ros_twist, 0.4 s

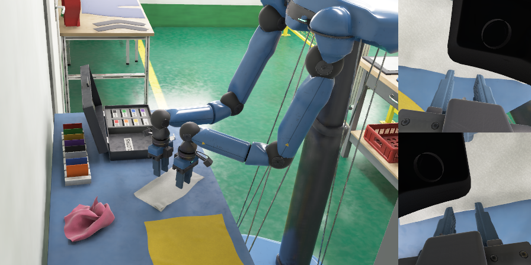R 514 -61 50, -4 4 -100, 77 64 -1, 34. L 443 25 50, 4 -4 -100, -77 -64 0, 34. Base. Camera 792 1426 1102, -23 -83 -50, -97 23 8

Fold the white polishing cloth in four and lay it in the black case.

right_twist: {linear: {x: 0.001, y: -0.001, z: -0.074}, angular: {x: 0.00, y: -0.01, z: 0.00}}
right_gripper: {position: 0.034}
left_twist: {linear: {x: 0.002, y: 0.001, z: -0.073}, angular: {x: 0.00, y: 0.01, z: 0.00}}
left_gripper: {position: 0.034}
cmd_vel: {linear: {x: 0.000, y: 0.000}, angular: {z: 0.000}}
